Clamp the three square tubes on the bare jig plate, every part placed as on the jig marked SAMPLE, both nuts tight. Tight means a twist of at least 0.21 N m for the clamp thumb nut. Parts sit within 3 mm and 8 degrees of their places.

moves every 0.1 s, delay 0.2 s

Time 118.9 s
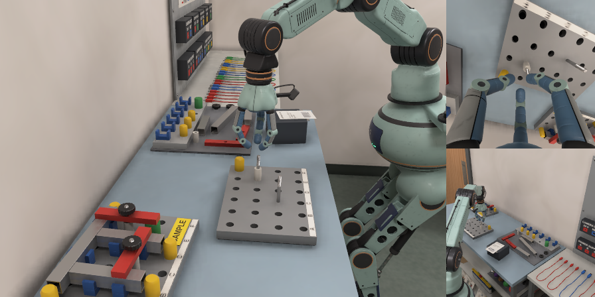C525 R520598484498600501473500404023t500480647i517510647m483510647e587518536

R479484548501498502500
R479488549
R479492550500498501500
R479495552500498501500
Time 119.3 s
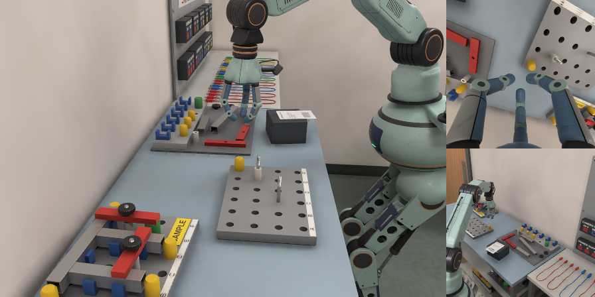C525 R511589504496600501475500403023t500480647i517510647m483510647e586509547

R478497551501498502500
R478499550501498502500
R479501550501498502500
R478502551500498502500
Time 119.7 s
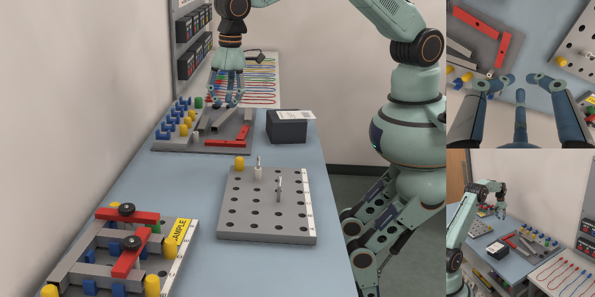C525 R502587526494600501478500402023t500480647i517510647m483510647e584505558

R479503550500498502500
R479505550
R479506550501499502500
R479508550501498502500
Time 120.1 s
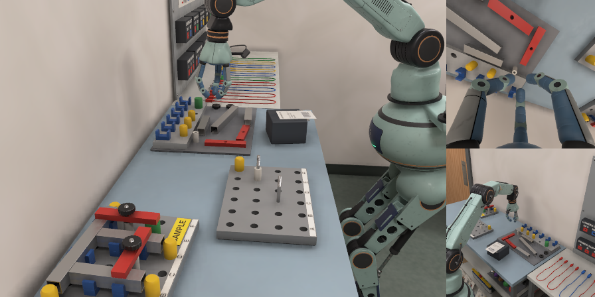C525 R493588549491600501481499402023t500480647i517510647m483510647e581506568

R478509551501498502500
R478511550501498502500
R479512550500498502500
R479513549500498502500
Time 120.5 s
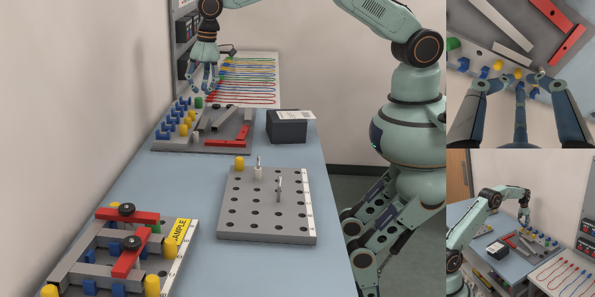C525 R484591571489599501484499401023t500480647i517510647m483510647e576511577

R479516548501499502500
R479519548501499502500
R481521544501498502500
R484522538
